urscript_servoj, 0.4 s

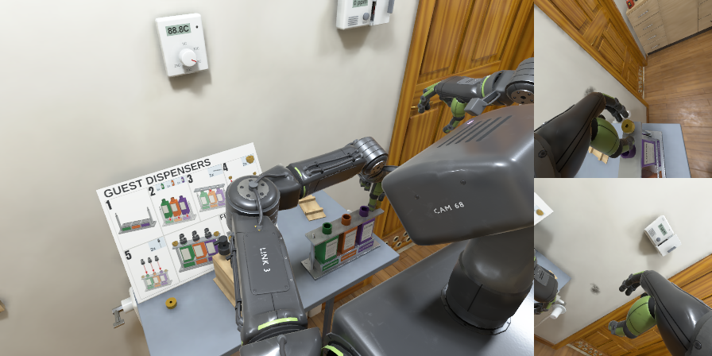R joints 139 90 -89 127 78 -86 29, 385 -401 1271, 38 -19 -90, 92 4 38, 59, tips 15 10 125, 24 83 125, 6 84 125, -10 40 65, -21 39 59. L joints 98 -14 -92 74 79 -57 35, 407 -272 1051, -1 0 -100, -50 87 1, 35, tips 15 -22 124, 24 -72 125, 6 -72 125, -10 -41 66, -21 -39 58. Torso joints 451. Base. Camera -63 295 1625, 73 -37 -58, -48 -87 -4
servoj([2.4286, 1.5776, -1.5604, 2.2133, 1.3566, -1.5002, 0.4998]) # right
rq_move(99) # right
set_thumb([0.015, 0.010, 0.125]) # right
set_index([0.024, 0.083, 0.125]) # right
set_middle([0.006, 0.084, 0.125]) # right
set_ring([-0.010, 0.040, 0.065]) # right
set_little([-0.021, 0.039, 0.059]) # right
servoj([1.7184, -0.2502, -1.6053, 1.2988, 1.3796, -0.9866, 0.6089]) # left
rq_move(162) # left
set_thumb([0.015, -0.022, 0.124]) # left
set_index([0.024, -0.072, 0.125]) # left
set_middle([0.006, -0.072, 0.125]) # left
set_ring([-0.010, -0.041, 0.066]) # left
set_little([-0.021, -0.039, 0.058]) # left
set_torso([0.451])
set_base([0.000, 0.000, 0.0000])

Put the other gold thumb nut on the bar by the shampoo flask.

servoj([2.4284, 1.5754, -1.5605, 2.2146, 1.3560, -1.5011, 0.5025]) # right
set_index([0.024, 0.084, 0.125]) # right
set_ring([-0.010, 0.040, 0.066]) # right
set_little([-0.021, 0.039, 0.058]) # right
servoj([1.7696, -0.0706, -1.5249, 1.4730, 1.4574, -1.0502, 0.5326]) # left
rq_move(154) # left
set_thumb([0.015, -0.020, 0.124]) # left
set_index([0.024, -0.073, 0.125]) # left
set_middle([0.006, -0.073, 0.125]) # left
set_ring([-0.010, -0.041, 0.065]) # left
set_little([-0.021, -0.039, 0.059]) # left
